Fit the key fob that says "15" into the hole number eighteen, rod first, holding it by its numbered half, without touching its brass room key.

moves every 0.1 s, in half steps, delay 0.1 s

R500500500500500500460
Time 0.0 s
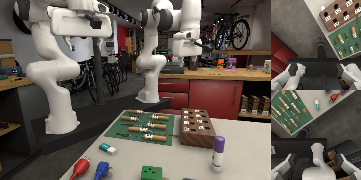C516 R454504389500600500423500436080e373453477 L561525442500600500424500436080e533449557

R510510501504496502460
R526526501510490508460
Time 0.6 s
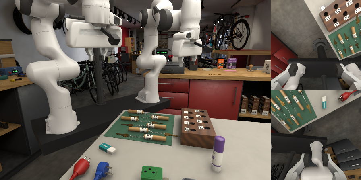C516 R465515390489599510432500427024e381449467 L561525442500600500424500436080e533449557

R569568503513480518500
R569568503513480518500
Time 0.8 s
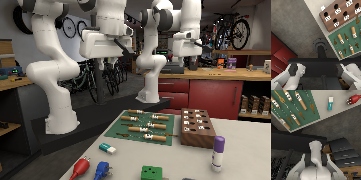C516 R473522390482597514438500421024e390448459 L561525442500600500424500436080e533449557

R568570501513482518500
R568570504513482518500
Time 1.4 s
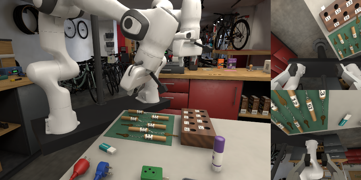C516 R495546390457588520457500410024e419454437 L561525442500600500424500436080e533449557

R540582501510480520500
R526578501507482519500
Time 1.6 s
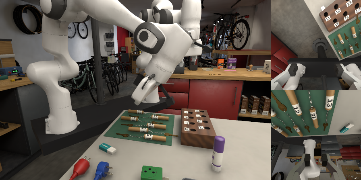C516 R501555391449584520465500407024e428460431 L561525442500600500424500436080e533449557

R519568500504484519500
R513552502505484516500
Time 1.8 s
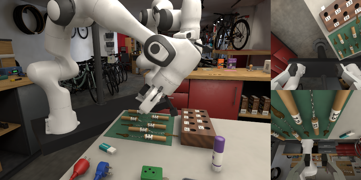C516 R503563391441579518471500404024e436466427 L561525442500600500424500436080e533449557

R509532499504488511500
R502514499
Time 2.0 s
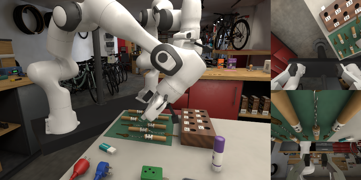C516 R504568391436575516476501403024e441471424 L561525442500600500424500436080e533449557

R500502500498500501500
hold
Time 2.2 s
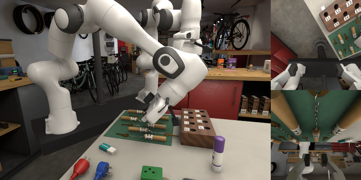C516 R505569391435574515477500403024e443473424 L561525442500600500424500436080e533449557

hold
R499518498500498500500
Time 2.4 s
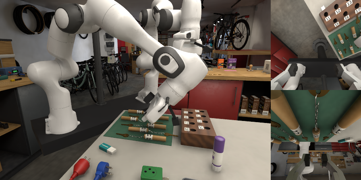C516 R505569391435574515477500403024e443473424 L561525442500600500424500436080e533449557

R497544499500496500500
R497558499
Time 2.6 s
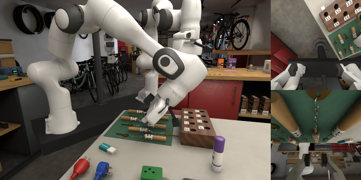C516 R505572391435574514478500402024e443474424 L561524442500600500424500436080e533449557

R499550498
R500536500
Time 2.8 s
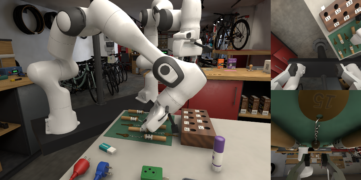C516 R504578390434574514479500402024e445476423 L561525442500600500424500436080e533449557

R499524503
R500512500
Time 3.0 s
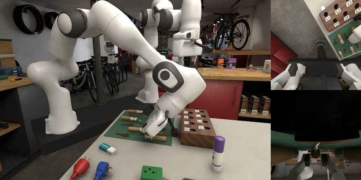C516 R504582390434574514479500402024e446478422 L561525442500600500424500436080e533449557

hold
R500502500
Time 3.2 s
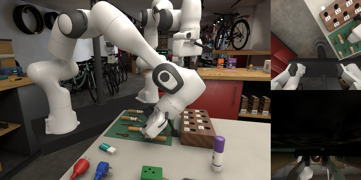C516 R504583390434574514479500402024e447478422 L561525442500600500424500436080e533449557

hold
R500500500500500500476
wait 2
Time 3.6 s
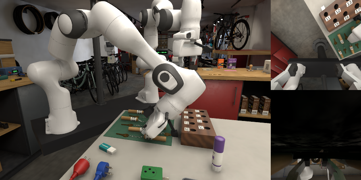C516 R504583390434574514479500402024e447478422 L561525442500600500424500436080e533449557

hold
hold
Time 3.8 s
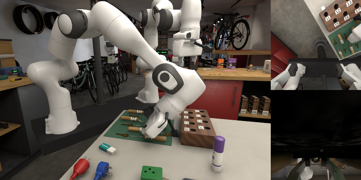C516 R504583390434574514479500402017e447478422 L561525442500600500424500436080e533449557

hold
hold
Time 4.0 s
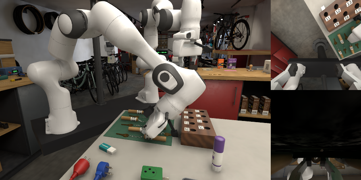C516 R504583390434574514479500402017e447478422 L561525442500600500424500436080e533449557

R506488499500500496500
R515470498497500488500
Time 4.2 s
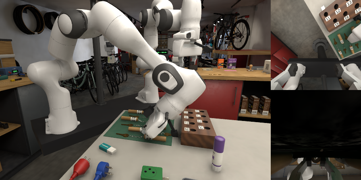C516 R504583390435574514479500402017e447478422 L561525442500600500424500436080e533449557

R525450495496502477500
R531436493493504469500
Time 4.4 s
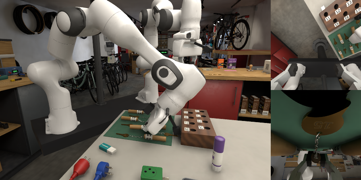C516 R507578390439578513479500402017e445476422 L561525442500600500424500436080e533449557

R534428491493506465500
R536426495492504463500
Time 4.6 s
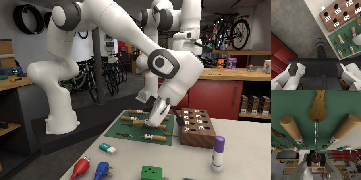C516 R510571389450586512477500403017e441471424 L561525442500600500424500436080e533449557

R537428492490504464500
R538430489490506464500
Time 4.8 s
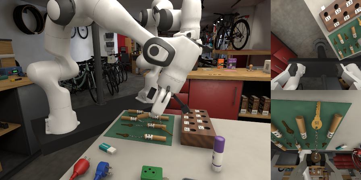C516 R514563389462592509476500403017e435466427 L561525442500600500424500436080e533449557

R540434485490506464500
R540440485490504464500
